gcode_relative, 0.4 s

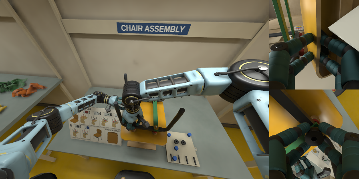R 346 34 1057, 0 0 -100, -72 69 0, 12, tips 19 -14 130, 19 15 131, -19 14 131, -19 -14 131. L 512 88 979, -11 -98 -17, 10 16 -98, 1, tips 18 10 130, 19 -7 130, -19 -7 131, -19 11 130. Base. Camera 137 8 1501, 72 6 -70, 8 -100 0

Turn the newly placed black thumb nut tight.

T1 G91 G1 X0.7 Y0.0 Z-0.3 A-0.1 B-0.4 C19.4 S15.0
T1 M100 (thumb) 0.0 -2.3 1.0
T1 M100 (index) 0.0 1.4 0.2
T1 M100 (middle) 0.0 1.3 0.2
T1 M100 (ring) 0.0 -1.1 0.2
T2 G91 G1 X0.0 Y0.0 Z0.0 A0.0 B0.0 C0.0 S0.0
